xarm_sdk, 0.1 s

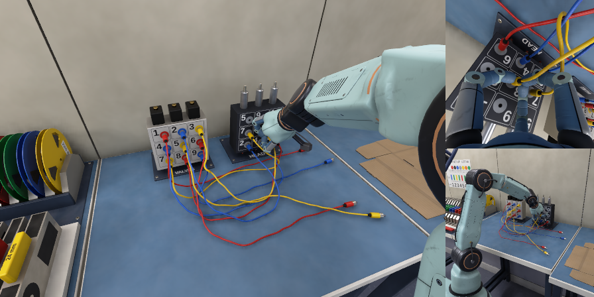R 571 -112 99, 66 1 -75, -9 99 -7, 8, tips 0 -16 135, 9 6 130, -2 8 130. Base. Head -18 38. Camera 75 182 488, 75 -24 -62, -31 -95 0
arm.set_servo_cartesian([570.8, -112.0, 99.3, -174.8, 41.4, -171.3])
arm.set_gripper_position(45)
arm.move_thumb(0.0, -15.6, 134.7)
arm.move_index(9.4, 6.1, 129.8)
arm.move_middle(-2.4, 8.2, 130.4)
base.move(0.0, 0.0, 0.0)
head.move(-18.0, 38.0)

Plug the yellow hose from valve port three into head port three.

arm.set_servo_cartesian([576.7, -109.8, 100.2, -174.5, 40.7, -171.1])
arm.set_gripper_position(90)
arm.move_thumb(0.0, 10.5, 112.2)
arm.move_index(-14.9, -8.6, 105.8)
arm.move_middle(17.3, -9.6, 104.3)
base.move(0.1, 0.0, 0.0)
